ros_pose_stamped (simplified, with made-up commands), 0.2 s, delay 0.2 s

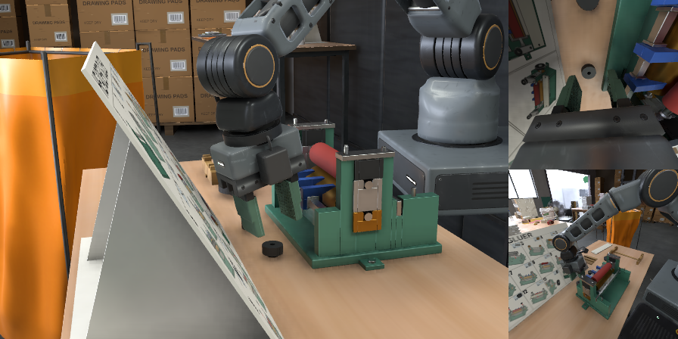R 433 362 53, -19 -8 -98, -89 -42 21, 44. Base. Camera 490 1069 297, -5 -97 -25, -100 6 -3
pose: {position: {x: 0.4328, y: 0.3616, z: 0.0531}, orientation: {x: 0.839, y: -0.534, z: -0.059, w: 0.087}}
gripper: {position: 0.0440}
base: {forward: 0.0000, left: 0.0000, turn_left: 0.000}

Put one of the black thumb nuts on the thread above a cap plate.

pose: {position: {x: 0.4329, y: 0.3627, z: 0.0338}, orientation: {x: 0.839, y: -0.533, z: -0.059, w: 0.087}}
